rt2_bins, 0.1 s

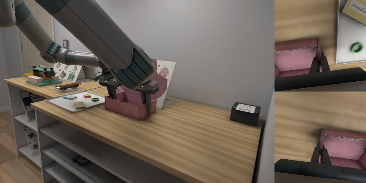R 660 -18 34, 25 9 -96, -34 94 0, 8. L 579 197 19, 25 9 -97, -34 94 0, 9. Base. Camera 104 -730 375, 55 80 -26, 83 -56 4

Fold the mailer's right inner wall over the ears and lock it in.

0 128 128 125 128 128 128 243 128 128 128 128 128 128 243 128 128 128
